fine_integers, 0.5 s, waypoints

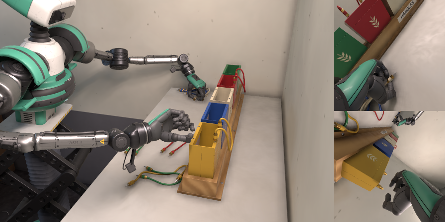R 601 -296 212, 100 -10 -3, 10 99 4, 11, tips 18 29 106, 18 65 108, 6 43 74, -10 40 66, -22 39 59. L 607 447 -5, 0 0 -100, -80 60 0, 10, tips 18 -29 106, 18 -65 107, 6 -43 74, -10 -40 66, -21 -39 60. Base. Camera 588 -1080 641, -8 90 -42, 100 8 -1
60068,-29594,21246,1068,15931,-463,1051,1756,2882,10604,1764,6518,10779,648,4348,7425,-988,4018,6594,-2161,3934,5927,60728,44666,-470,14023,-28074,57,982,1804,-2928,10618,1772,-6487,10717,605,-4332,7397,-981,-4028,6569,-2140,-3924,5973,0,0,0

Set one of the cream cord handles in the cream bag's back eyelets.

60110,-29566,21221,1066,15937,-464,1054,1768,2822,10672,1768,6466,10769,647,4360,7391,-989,4017,6590,-2138,3930,5881,60697,44699,-656,14008,-28055,26,310,1757,-3435,10613,1775,-5966,10781,624,-4366,7399,-985,-4045,6568,-2100,-3932,5922,-1,-12,-2
